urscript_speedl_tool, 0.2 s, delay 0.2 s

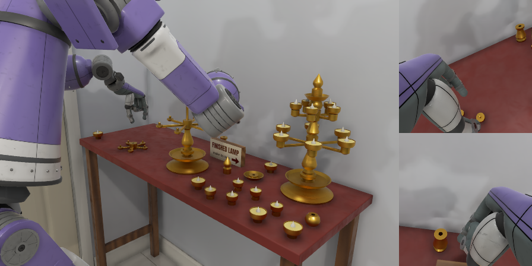R 94 308 1143, -18 92 36, 87 -2 49, 0, tips 21 44 80, 18 48 125, 6 44 74, -10 40 66. L -224 295 1181, 12 99 -7, -63 2 -78, 26, tips 15 -18 125, 15 -75 126, 6 -43 74, -10 -40 66. Base. Camera 431, 0 29 96, 100 -1 0

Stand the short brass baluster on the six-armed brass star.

speedl(in_tool([0.005, 0.004, 0.015, -0.04, 0.03, 0.08]), a=5) # right
rq_move(255) # right
set_thumb([0.000, 0.000, 0.000]) # right
set_index([0.000, 0.000, 0.000]) # right
set_middle([0.000, 0.000, 0.000]) # right
set_ring([0.000, 0.000, 0.000]) # right
speedl(in_tool([-0.131, 0.009, 0.062, -0.01, -0.22, -0.06]), a=5) # left
rq_move(184) # left
set_thumb([0.000, 0.000, 0.000]) # left
set_index([0.000, 0.000, 0.000]) # left
set_middle([0.000, 0.000, 0.000]) # left
set_ring([0.000, 0.000, 0.000]) # left
set_base([0.000, 0.000, 0.00])
